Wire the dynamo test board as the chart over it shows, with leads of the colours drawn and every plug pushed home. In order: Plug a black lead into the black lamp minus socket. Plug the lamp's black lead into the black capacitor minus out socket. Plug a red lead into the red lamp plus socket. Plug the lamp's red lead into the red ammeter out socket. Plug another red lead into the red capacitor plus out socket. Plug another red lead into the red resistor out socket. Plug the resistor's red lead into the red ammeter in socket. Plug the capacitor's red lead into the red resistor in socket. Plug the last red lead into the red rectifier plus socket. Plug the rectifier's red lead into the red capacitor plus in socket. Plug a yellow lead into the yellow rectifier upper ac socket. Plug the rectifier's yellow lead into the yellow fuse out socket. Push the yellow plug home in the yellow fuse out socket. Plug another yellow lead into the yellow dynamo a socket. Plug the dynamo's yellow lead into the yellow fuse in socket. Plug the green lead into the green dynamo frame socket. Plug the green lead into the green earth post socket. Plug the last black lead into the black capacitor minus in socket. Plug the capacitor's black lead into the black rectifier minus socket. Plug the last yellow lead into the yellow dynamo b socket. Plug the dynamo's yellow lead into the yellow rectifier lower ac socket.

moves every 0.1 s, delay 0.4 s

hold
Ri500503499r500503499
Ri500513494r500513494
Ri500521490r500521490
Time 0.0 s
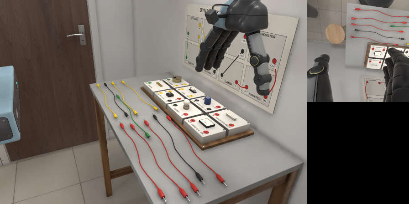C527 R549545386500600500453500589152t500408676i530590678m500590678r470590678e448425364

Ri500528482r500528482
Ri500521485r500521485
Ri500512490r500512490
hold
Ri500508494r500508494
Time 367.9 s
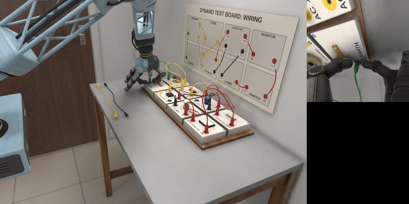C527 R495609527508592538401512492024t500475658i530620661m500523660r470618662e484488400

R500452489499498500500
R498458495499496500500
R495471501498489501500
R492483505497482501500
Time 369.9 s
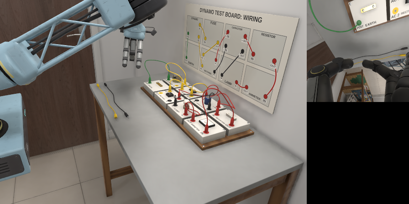C527 R472578527487599503513504401021t500477658i530624657m500521660r470625657e491503409

R482500508503465495500
R482501508504465495500
R481504508504465496500
R482507507505465497500
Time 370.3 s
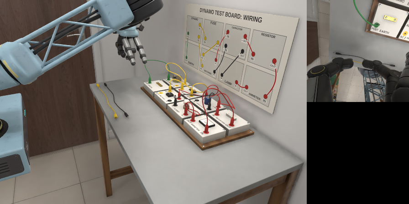C527 R464578530496600499563502422021t500477658i530624657m500521660r470625657e489505416

R482511507506465498500
R482514507506465498500e509522500
R482520508506465499500
R482527508506465500500
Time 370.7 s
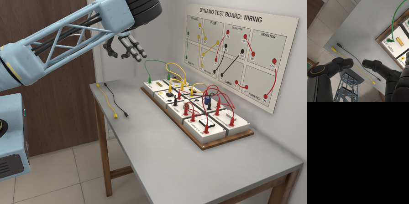C527 R456579534503600505594499465021t500477658i530624657m500521660r470625657e489508420

R482534508506465501500
R482541507506465502500
R483543507506466503500
R485541506505470503500e508546504
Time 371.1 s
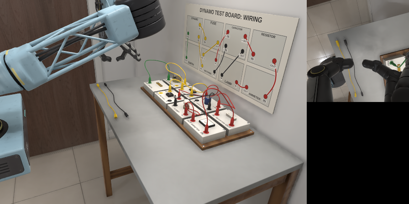C527 R448586537501599514598496518021t500477658i530624657m500521660r470625657e492517420

R490534505504480502500
R495526503502489501500
R498513500
hold
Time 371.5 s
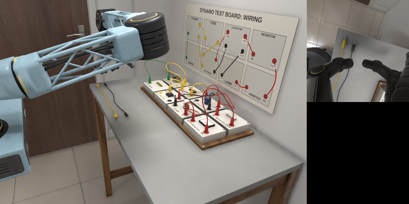C527 R441602541490597520576494565021t500477658i530624657m500521660r470625657e497533421

R500500499
hold
R499501500
R496506503
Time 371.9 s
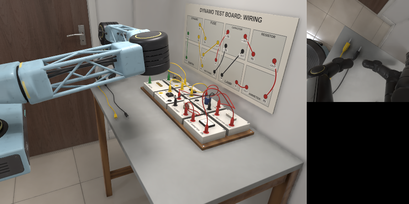C527 R437613542484596521560493579021t500477658i530624657m500521660r470625657e498544423

R493512505501502500500
R493514505
R495512503
R498511501500501500500
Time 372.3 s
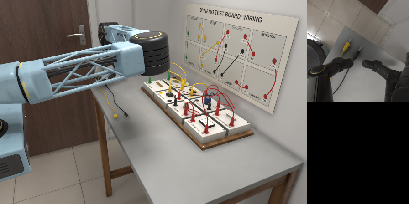C527 R437613542484596521561493579021t500477658i530624657m500521660r470625657e498544423

R499509500
R500505500
hold
hold
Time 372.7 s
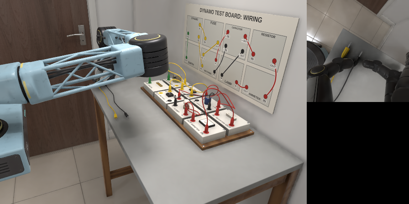C527 R435619544484596522562493578021t500477658i530624657m500521660r470625657e497546425

R500499500t500500501m500496500
R500497500t500502501m500495500
R500497500t500503501m500495500
Rt500504500m500495500
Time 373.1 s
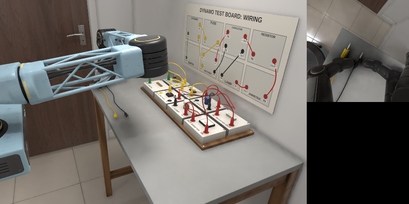C527 R434621544484596521563493577020t500477657i530624657m500521660r470625657e497547425

Rt500504500m500495500
Rt500504500m500495500
R500499500t500504500m500495500
Rt500504500m500495500
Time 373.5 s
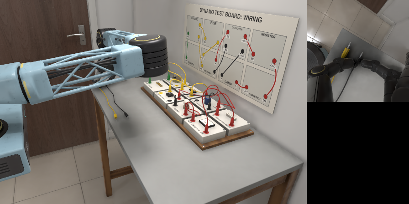C527 R434620544484596522563493577014t500479658i530624657m500517660r470625657e497547425

Rt500499500m500494500
Rt500502498i500499501m500495497
Rt500507496i500495504m500489493r500496503
Rt500507497i500493506m500492495r500494505
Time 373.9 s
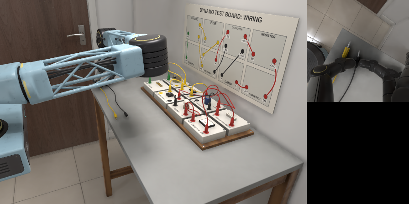C527 R434620544484596522563493577005t500483658i530624657m500512661r470625657e497547425

Ri500493506r500493506
Ri500493505m500491495r500492506
Rt500507496i500492506m500490494r500492506
Rt500508496i500492505m500489494
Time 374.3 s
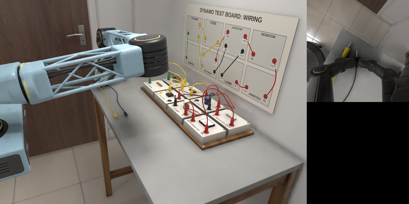C527 R434620544484596522563493577004t500482658i530623658m500509660r470624658e497546425

Ri500493505m500489493r500493505
Rt500509495i500493505m500488492r500493504
R500499500i500494504m500487492r500494504
R500489501i500494504r500494504
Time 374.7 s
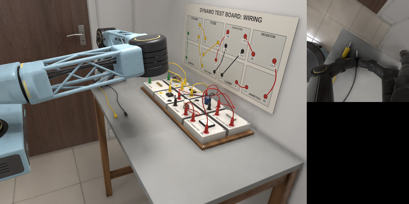C527 R434620544484596522563493577003t500483659i530613666m500510661r470614666e497546425

R501476500t500510494m500486491r500493504e499491500
R505464495498505499500i500496502m500485491e500481495
R511458488497511498500t500511494m500484490r500496502
R520456479495520496500t500511493i500497501r500495502
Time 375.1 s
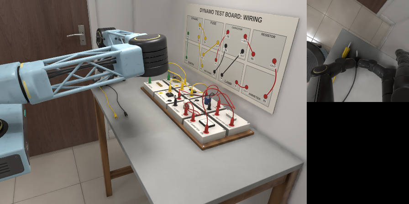C527 R434619544485596522563492577003t500483659i530605671m500510661r470609669e497546425

R527458472494527495500i500496502r500494503
R531460469492530495500i500495502r500494503
R532463468491531495500
R533467468490532496500e492462483
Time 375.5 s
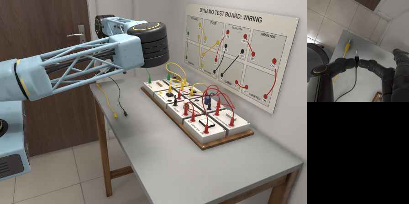C527 R437606542488597521569493572003t500483659i530601674m500510661r470602673e497538423

R533471467489533497500e493469484
R534478467489532499500
R534486467489532500500
R534496467489532501500
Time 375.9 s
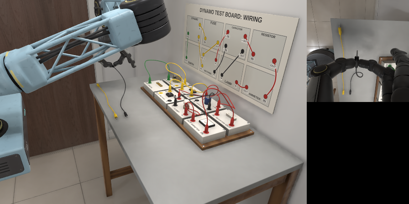C527 R452586527504599512595493532003t500483659i530596676m500510661r470596676e495517414

R534503467489532502500
R535506467489533503500
R536507467490533504500
R535508467491532505500
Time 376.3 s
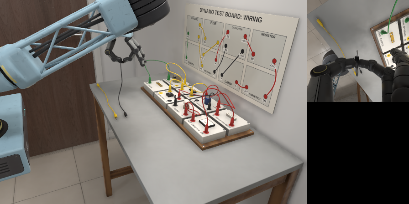C527 R464578515506600496599494491003t500483659i530595676m500510661r470596676e493506406

R534509467492532506500e509509476
R534510466493532507500
R534512466494531508500
R534512467495530508500
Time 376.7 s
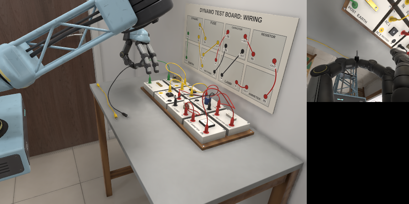C527 R481581498493598479580493440003t500483659i530595676m500510661r470596676e494504398

R531514469496529508500
R524521475497523507500
R516528483498515505500
R508539492499507502500
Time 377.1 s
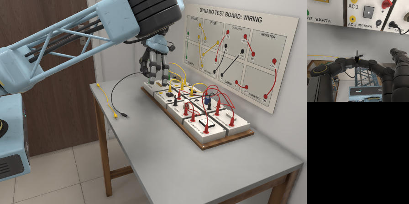C527 R495585484472593479544493410003t500483659i530595676m500510661r470596676e498508386

R503546497500502500500
R500541500
R500528500
R499514500
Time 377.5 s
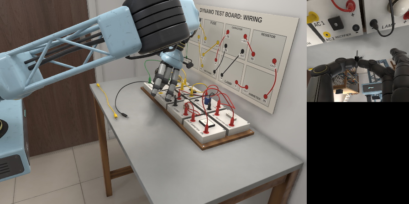C527 R504593475458590486517492402003t500483659i530595676m500510661r470596676e502514374

hold
hold
hold
R504496500
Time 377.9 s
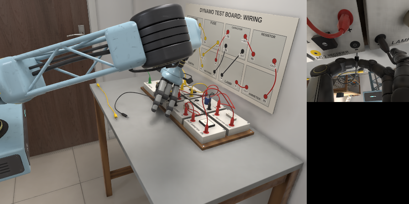C527 R505611474457589486515492401003t500483659i530595676m500510661r470596676e504523374

R508492500
R508490501501501498500
R508490501501501497500
R508490501500500497500
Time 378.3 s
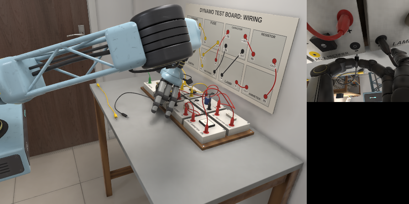C527 R505611474458590486515492401003t500483659i530595676m500510661r470596676e505523374

R510492502500499497500
R510494503500499497500
R509496502501500497500
R507498501501500497500
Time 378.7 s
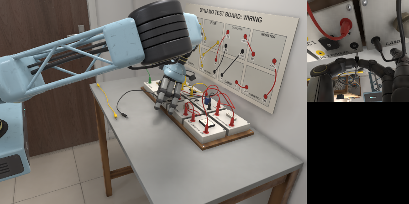C527 R508607474460591487514493401003t500483659i530595676m500510661r470596676e504521374

R505498501
R503497501500500499500
R501494500
R500485500
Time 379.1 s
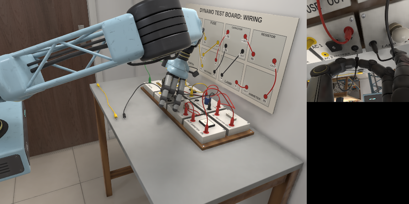C527 R513605475464593488514493401003t500483659i530595676m500510661r470596676e503519375

R500475500e497490498
R500461500e494484498
R500450500e491478499
R500447500
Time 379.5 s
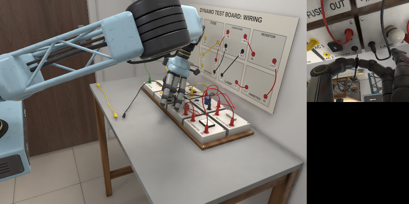C527 R514603476465593488514492401003t500483659i530595676m500510661r470596676e503517375

R501454500499502500500
R504469499500509500500
R506482499500516500500
R510492499501524501500
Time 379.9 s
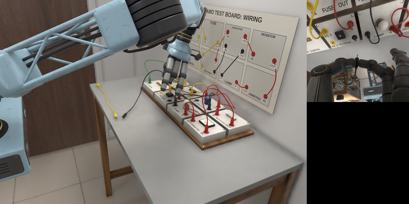C527 R514584476466593488514493401003t500483659i530595676m500510661r470596676e500510375

R512497500501529501500
R513500499501531500500
R513501499501532499500
R513502500501533499500
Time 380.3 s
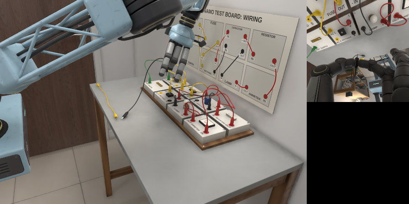C527 R516572476464593494497493400003t500483659i530595676m500510661r470596676e497503373

R512503500501532500500t500512493i500499501m500483489r500499500
R512505499501532500500
R512505500501532499500
R512506500501532498500
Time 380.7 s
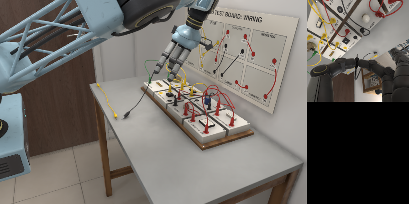C527 R521572476466593512452494413003t500483659i530595676m500510661r470596676e494499365

R512506500501532498500e486480489
R511506500500532499500e490488488
R512505500500532499500e489486493
R512506501501532499500
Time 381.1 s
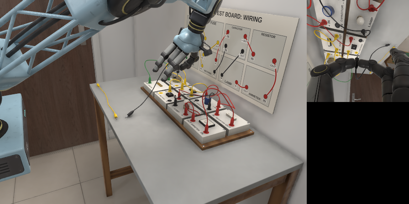C527 R527574477476593527416495446003t500483659i530595677m500510661r470594676e490492357

R511505501500532498500
R511505501500532498500
R512506502500532499500
R512506501499532499500
